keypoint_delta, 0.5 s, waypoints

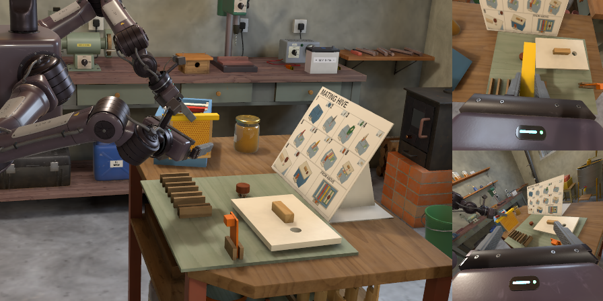R -66 421 1380, 42 15 90, 83 34 -44, 110. L -81 501 1834, 64 75 18, 28 0 -96, 27. Base. Camera 792, 2 31 95, 100 -5 0

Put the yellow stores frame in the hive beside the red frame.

R499499501501501501501501500 L488453611496498515513498465 B500500500
